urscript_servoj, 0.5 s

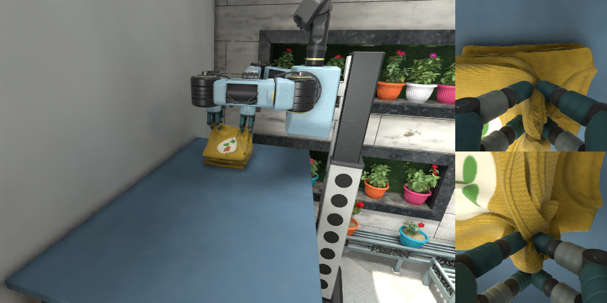R joints 96 21 -93 125 -87 96 6, 304 -39 157, 6 -16 -99, 13 -98 16, 2, tips 19 -11 129, 19 7 128, -19 5 128, -19 -5 128. L joints 90 19 -88 94 -87 83 -8, 448 -22 158, -1 -17 -99, 14 -98 17, 0, tips 18 11 129, 19 -6 128, -19 -9 129, -19 11 130. Torso joints 658. Base. Camera 3 981 459, 33 -87 -36, -93 -37 2
servoj([1.6842, 0.3583, -1.6227, 2.1824, -1.5112, 1.6672, 0.1116]) # right
rq_move(250) # right
set_thumb([0.019, -0.011, 0.129]) # right
set_index([0.019, 0.007, 0.128]) # right
set_middle([-0.019, 0.005, 0.128]) # right
set_ring([-0.019, -0.005, 0.128]) # right
servoj([1.5629, 0.3373, -1.5300, 1.6328, -1.5212, 1.4482, -0.1386]) # left
rq_move(254) # left
set_thumb([0.018, 0.011, 0.129]) # left
set_index([0.019, -0.006, 0.128]) # left
set_middle([-0.019, -0.009, 0.129]) # left
set_ring([-0.019, 0.011, 0.130]) # left
set_torso([0.658])
set_base([0.000, 0.000, 0.0000])

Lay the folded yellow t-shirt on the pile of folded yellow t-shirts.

servoj([1.6769, 0.3459, -1.7187, 2.1743, -1.5570, 1.7186, 0.1210]) # right
rq_move(255) # right
set_thumb([0.018, 0.007, 0.120]) # right
set_index([0.019, -0.019, 0.111]) # right
set_middle([-0.019, -0.019, 0.112]) # right
set_ring([-0.019, 0.019, 0.112]) # right
servoj([1.4833, 0.3355, -1.5290, 1.6230, -1.5768, 1.3025, -0.1547]) # left
rq_move(255) # left
set_thumb([0.019, -0.006, 0.120]) # left
set_index([0.019, 0.019, 0.112]) # left
set_middle([-0.019, 0.018, 0.111]) # left
set_ring([-0.019, -0.018, 0.111]) # left
set_base([0.000, 0.000, -0.0006])
